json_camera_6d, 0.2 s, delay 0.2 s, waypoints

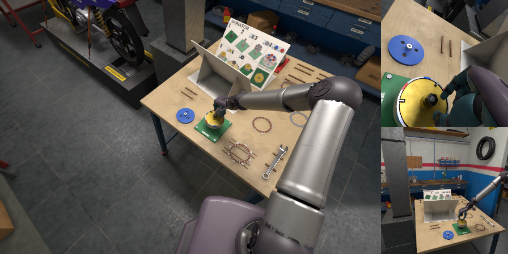R 148 -73 979, 0 53 85, -49 -74 46, 11, tips 15 28 124, 16 65 125, 6 42 69, -10 40 63, -22 40 56. Base. Camera 904, 0 -53 -85
{"arm": {"position": [0.148, -0.073, 0.979], "rotation": [-0.870, 0.416, -0.265, -0.494, -0.736, 0.464], "gripper": 0.011, "thumb": [0.015, 0.028, 0.124], "index": [0.016, 0.065, 0.125], "middle": [0.006, 0.042, 0.069], "ring": [-0.010, 0.040, 0.063], "little": [-0.022, 0.040, 0.056]}, "base": [0.000, 0.000, 0.000]}

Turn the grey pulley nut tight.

{"arm": {"position": [0.144, -0.074, 0.979], "rotation": [-0.870, 0.416, -0.265, -0.493, -0.736, 0.464], "gripper": 0.011, "thumb": [0.015, 0.029, 0.124], "index": [0.015, 0.065, 0.125], "middle": [0.006, 0.042, 0.071], "ring": [-0.010, 0.040, 0.065], "little": [-0.021, 0.039, 0.058]}, "base": [0.000, 0.000, 0.000]}
